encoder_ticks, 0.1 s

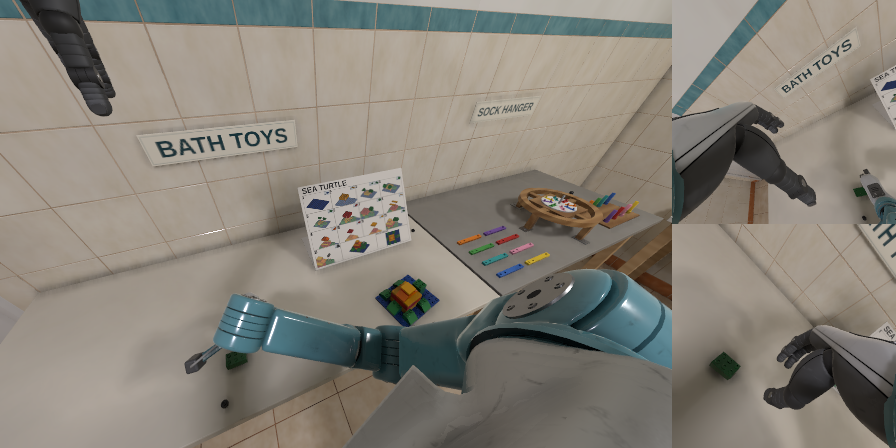R joints 25 7 -45 114 -12 -105 54, 430 -72 125, 0 -1 -100, 97 -25 0, 45, tips 15 17 124, 24 77 126, 6 77 125. L joints 122 -5 -57 62 64 -114 59, 472 -32 599, 0 0 -100, -100 0 0, 96, tips 15 12 123, 21 -106 124, 4 -106 125. Torso joints 386. Base. Camera 110 -54 635, 61 -50 -62, -63 -77 0
2335,2124,1539,3348,1906,853,2660,45,15,17,124,24,77,126,6,77,125,3434,1993,1397,2755,2778,751,2715,96,15,12,123,21,-106,124,4,-106,125,386,0,0,2048

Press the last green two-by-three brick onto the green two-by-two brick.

2358,2046,1499,3205,1864,914,2714,45,15,17,124,24,77,126,6,76,125,3435,1992,1398,2754,2778,751,2715,96,15,12,123,21,-106,124,4,-106,125,385,0,0,2048
